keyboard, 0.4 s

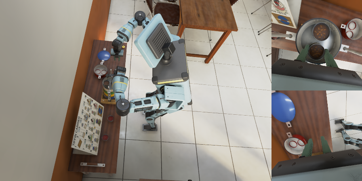R -37 1436 1094, 0 100 0, 100 0 -4, 28. L -54 1397 804, -26 96 1, 4 0 100, 51. Base. Camera 1586, 9 88 47, 100 -10 0

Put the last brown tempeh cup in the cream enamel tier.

L> z15
